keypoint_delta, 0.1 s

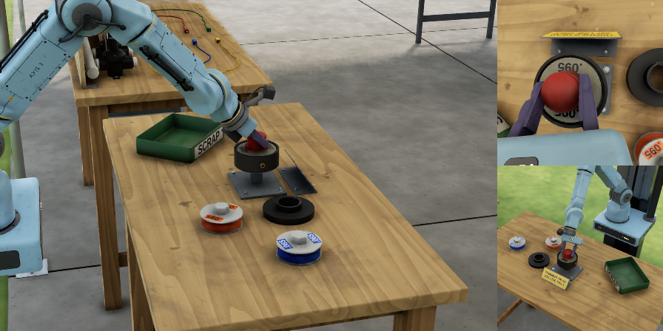R 31 717 1732, 61 72 32, 47 0 -89, 42. Camera 837, 0 41 91, 100 0 0

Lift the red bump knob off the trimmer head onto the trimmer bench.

R500498500504499492496499508
